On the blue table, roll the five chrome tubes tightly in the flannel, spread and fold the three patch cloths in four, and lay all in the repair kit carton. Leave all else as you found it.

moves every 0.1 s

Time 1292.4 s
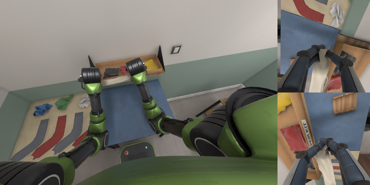C559 R486643363496598517517517403000t500495646i512498646m488508648e526652285 L426643348484598514461480590000t500508646i512495647m488493647e440653262

R497475533502500500500 L497475534501501502500
R494485538 L494485539
R493492541 L492492541501501501500
R491497543 L490497543
R491498543 L490498543
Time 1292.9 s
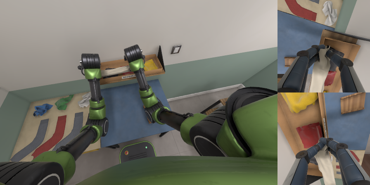C559 R484637380496598518517518403000t500495646i512498646m488508648e521644298 L423637364483597515463479591000t500508646i512495647m488493647e440645277

R491499543 L490499544501501500500
R491499543 L490499544501502500500
R490499544501500501500 L490499544
R490499544 L490499543
R491502542 L491502542501501501500
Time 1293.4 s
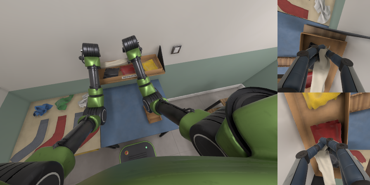C559 R479637402496598518517518403000t500495646i512498646m488508648e517635309 L418637386483597515465480591000t500508646i512495647m488493647e438636289

R491506539 L491506539500502501500
R493510533 L492510533
R494513526 L494513526
R496517518 L496517518501501500500
R497520512 L497520513
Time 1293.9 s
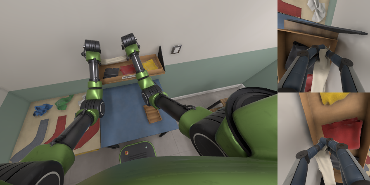C559 R476643414496598518517519403000t500495646i512498646m488508648e516627316 L415643399482597514467480592000t500508646i512495647m488493647e436629296

R498522507 L498522508
R499521504 L499521504
R500518502 L500518501
R500513500 L500513500
R500507499 L500508499
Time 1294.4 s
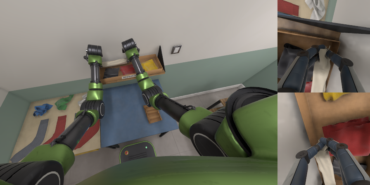C559 R475651417496598518517519403000t500495646i512498646m488508648e516628315 L415651401482597515467480592000t500508646i512495647m488493647e436630295

hold
hold
R501499498
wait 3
L501498498
hold
hold
R501498498
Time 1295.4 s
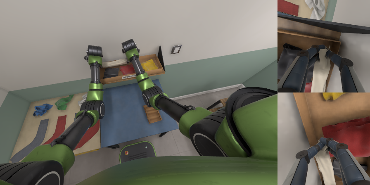C559 R475651416496598519517519403000t500495646i512498646m488508648e517629315 L415651401482597515467480592000t500508646i512495647m488493647e436630295

L500499498
hold
hold
R500500499
R500501499 L500501499
R500503499 L500503499
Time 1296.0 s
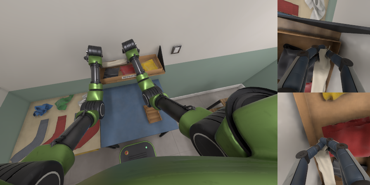C559 R475652416496598519517519403000t500495646i512498646m488508648e517629315 L415652401482597515467480592000t500508646i512495647m488493647e436631295

R501504499 L500505499
R501506499 L500506499
R501507499 L500506499
R500507500 L500506500
R500507501 L500506501
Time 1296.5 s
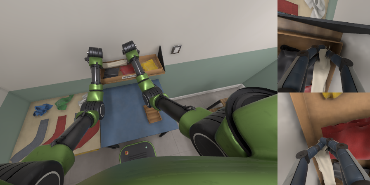C559 R475655417496598519517519403000t500495646i512498646m488508648e517629315 L415654402482597515467480592000t500508646i512495647m488493647e436631294

R500506502 L500507502
R500506502 L500506502
R500505501 L500506501
R500505500 L500505500
R501504499 L500504499
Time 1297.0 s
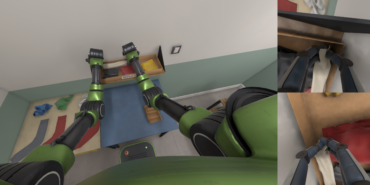C559 R475657418496598519517519403000t500495646i512498646m488508648e517629315 L415657403482597515467480592000t500508646i512495647m488493647e436631294

R501503499 L500503498
hold
hold
hold
hold
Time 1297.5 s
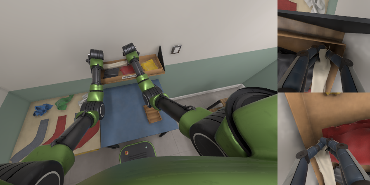C559 R475659418496598519517519403000t500495646i512498646m488508648e517629315 L414659403482597515467480592000t500508646i512495647m488493647e436631294

hold
Rt500523486i500486491m500478488 Lt500476486i500518490m500518490
Rt500507494i500501497m500492494 Lt500491493i500505495m500506495
R501499498t500490499i500518501m500508498 Lt500508499i500489499m500491499
Rt500483500i500522501m500513499 Lt500514500i500484500m500487500
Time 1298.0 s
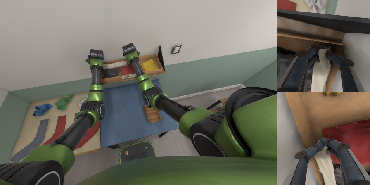C559 R475659418496598519517519403000t500495645i512500645m488508647e517629315 L414659403482597515467480592000t500508645i512495646m488492646e436631294

Rt500481501m500514499 Lt500516501i500482500m500485500
R500499498t500488501m500510500 Lt500511501i500489501m500491501
Rt500493500m500504500 Lt500504500i500496500
hold
Rt500498500m500499500 Li500501500m500501500
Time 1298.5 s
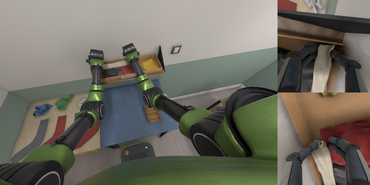C559 R475659418496598519517519403028t500477645i512521647m488522646e517630315 L414659403482597515467479592028t500523645i512478647m488478647e436631294

Lt500499500
R501499498 L500499498
Rt500500501 L501498497
R501498497
Rt500502500
